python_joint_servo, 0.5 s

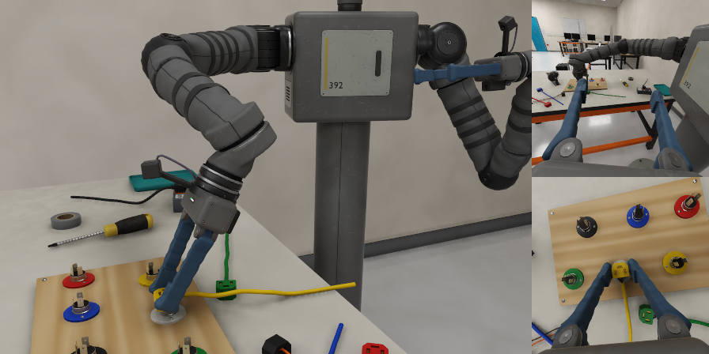R joints 88 38 -106 66 -142 97 79, 679 -431 47, 14 -46 -88, -96 -28 -1, 31. L joints 12 23 15 141 -101 99 -62, 327 104 323, 8 -99 -7, -99 -7 -11, 124. Camera 1303 -350 389, -96 10 -27, 10 99 -1
right.servo_j([1.537, 0.656, -1.855, 1.156, -2.476, 1.688, 1.379])
right.gripper.move(0.031)
left.servo_j([0.210, 0.394, 0.255, 2.467, -1.765, 1.737, -1.077])
left.gripper.move(0.124)

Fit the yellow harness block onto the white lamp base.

right.servo_j([1.546, 0.658, -1.859, 1.162, -2.472, 1.699, 1.371])
right.gripper.move(0.000)
left.servo_j([0.210, 0.394, 0.256, 2.468, -1.764, 1.737, -1.077])
